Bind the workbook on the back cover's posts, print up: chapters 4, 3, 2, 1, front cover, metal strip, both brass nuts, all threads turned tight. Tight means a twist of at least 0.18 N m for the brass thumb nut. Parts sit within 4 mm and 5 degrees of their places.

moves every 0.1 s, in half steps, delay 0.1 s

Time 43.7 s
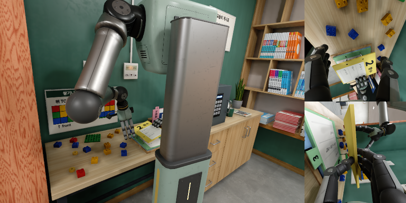C515 R513611494420496440503400502000t500490644i523508647m500508648r477508648e595533512 L469599461511594533462473589126t500576645i523426647m500426647r477426647e453537357

R503506496498504502500
R500506498
R500506498500500500500
R500506500
R500508500t500527485i500481490r500479489
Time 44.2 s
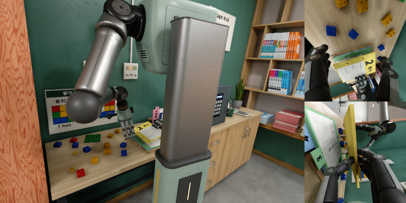C515 R513612494419495442504400503000t500490644i523508647m500508648r477508648e594534510 L469600461511594533462473589126t500576645i523426647m500426647r477426647e453537357

R500508498
hold
hold
hold
R500498498505500495500t500514493i500490495m500489495r500489495
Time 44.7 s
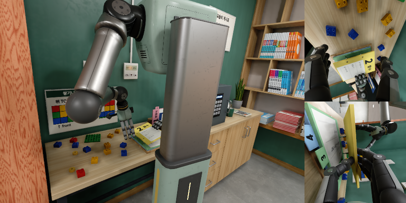C515 R513614494419495442504400503000t500490644i523508647m500508648r477508647e592535509 L468600461511594533462473589126t500576645i523426647m500426647r477426647e453537357

R500496498510500487500t500501500i500499500m500499500r500499500
R500496498515500482500t500499500i500501500m500501500r500501500
R499496496517500478500
R499498496517500476500t500500499i500501499m500501499r500501499
R497502494520500474500t500500499
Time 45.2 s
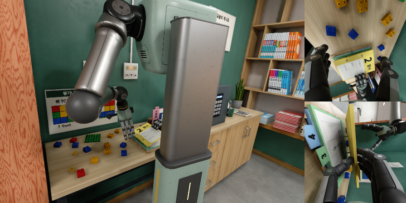C515 R513614494419512442491401493004t500488645i523510647m500510648r477510648e601530512 L469600461511594533462473589126t500576645i523426647m500426647r477426647e453537357

R493506493520500472500t500496500i500505500m500505500r500505500
R493510495520500472500t500492500i500507500m500508499r500508499
R495516495520500474500t500491500
R497518495520500474500t500492500m500504499r500504499
R497518495517500478500t500495500r500501500
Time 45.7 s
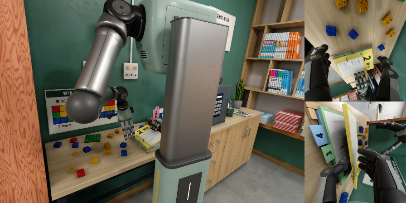C515 R512617493426541447467409475018t500481645i523516646m500516647r477516647e609523515 L469600461511594533462473589126t500576645i523426647m500426647r477426647e453537357

R499514496515500482500
R502510498510500487500
R506506503505500491500t500501500
R511504508
R515502510502500498500t500499501
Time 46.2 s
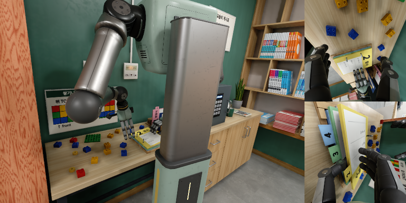C515 R512621493434558452454418465021t500478644i523517646m500517646r477517647e610521516 L468599461511594533462473589126t500576645i523426647m500426647r477426647e453537357

R517500510
R517500510
R517498510t500498501
R515492510t500499501
R509472509502498500500
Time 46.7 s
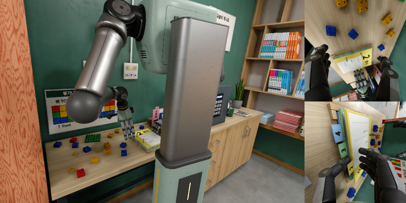C515 R516622496434559453453419465022t500478645i523517646m500517646r477517647e612520516 L469600461511594533462473589126t500576645i523426647m500426647r477426647e453537357

R503446508504494501500
R502418516510486499500t500502500
R504396529516478498500t500503500e517430537
R505388541521470497500t500504499e508424542
R506394547523464495500t500503500
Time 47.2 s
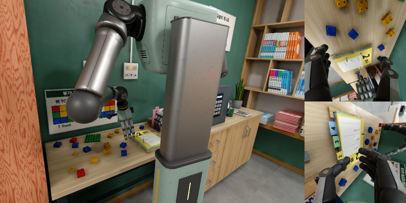C515 R518605501439563451457422454021t500479645i523517646m500517646r477517647e617508521 L469599461511594533462473589126t500576645i523426647m500426647r477426647e453537357

R505416551527460494500
R507440555529458494500
R506462557529456494500
R506476559531454494500
R506484557531454494500
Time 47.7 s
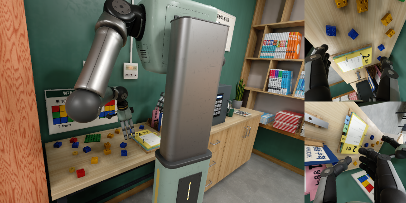C515 R521585516461578451476440423018t500482645i523517646m500517646r477517647e612494531 L469600461511594533462473589126t500576645i523426647m500426647r477426647e453537357

R508486558531456494500
R509488556531458494500
R509488556531456494500
R509488556531456494500
R507490555531456494500
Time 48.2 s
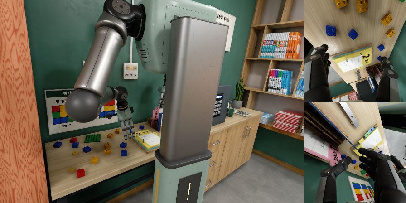C515 R524582533483592465511466407018t500482645i523517646m500517646r477517647e601487539 L469599461511594533462473589126t500576645i523426647m500426647r477426647e453536357

R509492554531456494500
R511496556531456494500e474474513
R511510554531458494500e479480509
R509526550531460496500
R505544535523472497500
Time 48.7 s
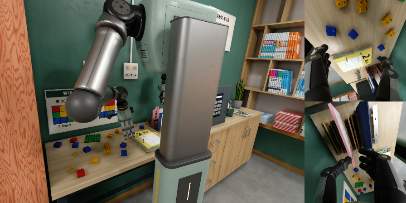C515 R526582549498599489548491413018t500482645i523517646m500517646r477517647e593481542 L468599461511594533462473589126t500576645i523426647m500426647r477426647e453537357

R504556517510486497500
R503550505
R502538498502500500500
R500524498
R500514498
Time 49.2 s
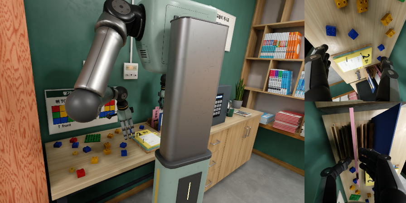C515 R527594555500600499560499420018t500482645i523517646m500517646r477517647e590486542 L468599461511594533462473589126t500576645i523426647m500426647r477426647e453536357

R498506498
hold
R500498498
hold
Rt500503500i500499500m500499500r500498500
Rt500506500i500496500m500496500r500495500
